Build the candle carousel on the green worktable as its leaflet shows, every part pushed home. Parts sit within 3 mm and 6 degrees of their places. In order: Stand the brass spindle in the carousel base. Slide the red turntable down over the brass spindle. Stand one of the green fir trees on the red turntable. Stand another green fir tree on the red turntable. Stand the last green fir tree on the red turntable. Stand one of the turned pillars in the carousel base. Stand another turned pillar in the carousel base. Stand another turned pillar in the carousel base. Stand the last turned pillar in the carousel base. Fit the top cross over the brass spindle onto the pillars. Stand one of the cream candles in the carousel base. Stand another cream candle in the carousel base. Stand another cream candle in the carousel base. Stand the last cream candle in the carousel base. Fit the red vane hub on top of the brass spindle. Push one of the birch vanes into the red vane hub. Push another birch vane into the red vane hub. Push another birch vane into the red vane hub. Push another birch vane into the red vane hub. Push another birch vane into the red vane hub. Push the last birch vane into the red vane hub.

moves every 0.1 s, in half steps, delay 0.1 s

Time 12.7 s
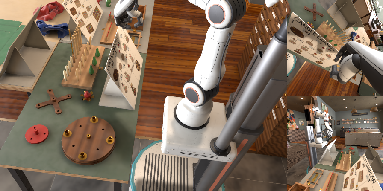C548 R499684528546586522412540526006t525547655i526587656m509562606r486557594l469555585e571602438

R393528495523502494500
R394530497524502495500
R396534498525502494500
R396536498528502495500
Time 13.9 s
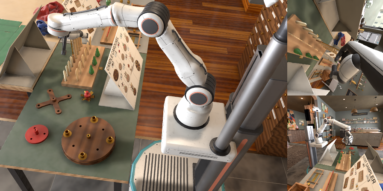C548 R433704533560551562420528554006t525547655i526587656m509562606r486557594l469555585e516626452

R421542500540496501500
R428542500540496501500
R442542502538496502500
R459542505534496503500
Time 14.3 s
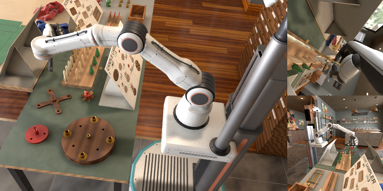C548 R415711534559533574420512559006t525547655i526587656m509562606r486557594l469555585e499646450

R484532516523496501500
R506520525513496501500
R511508522
R506502508
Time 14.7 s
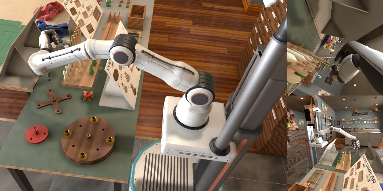C548 R409718537558521579419501559006t525547655i526587656m509562606r486557594l469555585e493658450

hold
hold
hold
hold
R504496499
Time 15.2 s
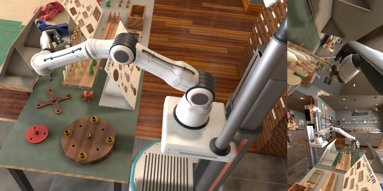C548 R410718539557520580419500558006t525547655i526587656m509562606r486557594l469555585e493658451

hold
hold
R503498500
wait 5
R511494512503500500500
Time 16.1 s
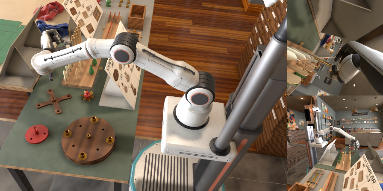C548 R411718539557520580419500558006t525547655i526587656m509562606r486557594l469555585e494657451

R519490523504500502500
R521494527
R518500522
R517504520
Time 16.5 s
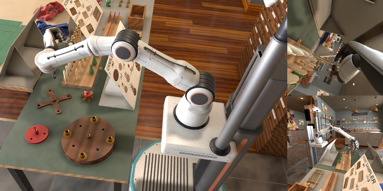C548 R413717543557519580419498558006t525547655i526587656m509562606r486557594l469555585e495655453

R516502518
R510500510
hold
hold
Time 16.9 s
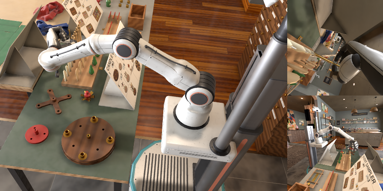C548 R416718546557519580419499558006t525547655i526587656m509562606r486557594l469555585e496654454

R503498500
Rt500503500i500497500
Rt500506500i500495500
Rt500505500i500495500
Rt500504500i500495500
Ri501495500
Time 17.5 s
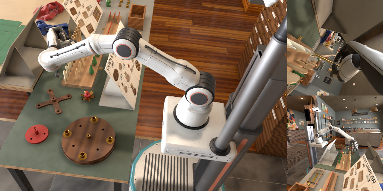C548 R416718546557519580419499558000t525552655i526583657m509562605r486557594l469555585e496654454

Rt500503500i501495500
Rt500503500i501495500
Rt500504500i500495500
Rt500504500
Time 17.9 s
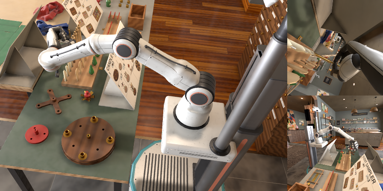C548 R416718546557519580419499558000t525555655i527577657m509562605r486557594l469555585e496654454

Rt500500499i500499499
Rt500502498i500497498m500500498r500500498l501500499
Rt501505497i501495497m500499495r500500496l501501496
Rt501506497i501494497r500500496
R502496499m500500495r500500496l501501496
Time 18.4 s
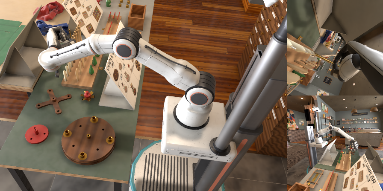C548 R416718546557519580419499558000t524555655i526575657m509562603r486557592l470556583e496654454

R500490500i501495497m500500495r500500496l501501497
R500480500t501505498r500500496l501501497
R501466502i501496498m500500496r500501496l500501497
R503456500t500505498m500500496r500501496l500501497
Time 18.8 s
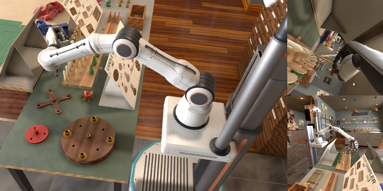C548 R416716546557519580419499558000t525555655i527575657m509561597r486557587l470557578e496653454

R502446499m500500496r499501496l500501497
R502436499t500504498m500501497r499501497l500501497
R502436499m500502498r499502498
R502442499
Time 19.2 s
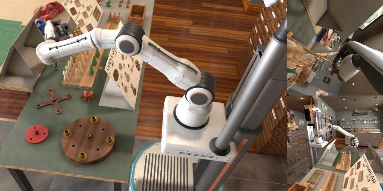C548 R416705546557519580419499558000t525555655i527575657m509562592r486558582l470559574e499648454

R502464499
Rr500501499
R503498500r500501500
hold
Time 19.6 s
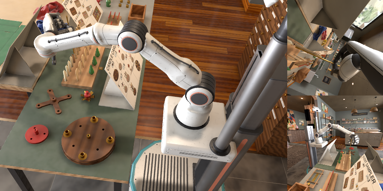C548 R416698546557519580419499558000t525555655i527575657m509563591r486560581l469559573e501644453

R502494499t500505497i500495497m500500501l500500501
R500478493500502503500t501508496i501492496
R496460481499504506500t501511494i502490494m500501500
R488452452499508513500m500501499r500501499l501500499
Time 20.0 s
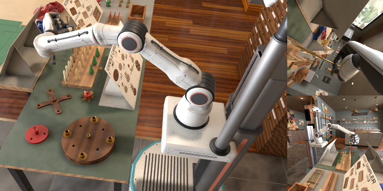C548 R416697546557519580419499558000t524555655i526575657m509563591r486560581l469559574e501644453

R483458424500512517500m500501498r500501498
R482474402498512518500
R489490392499512516500
R498502391500508510500
